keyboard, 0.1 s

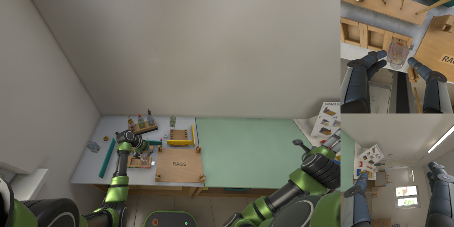R 634 461 263, 81 -4 59, -3 -100 -2, 126, tips 0 -75 146, 12 74 147, -12 74 147. L -180 842 369, -3 100 -6, 99 4 14, 45, tips 0 32 145, 12 -30 147, -12 -31 147. Base. Camera 969, 0 75 66, 100 0 0

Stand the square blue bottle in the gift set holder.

L> a3 r12 w1 q1
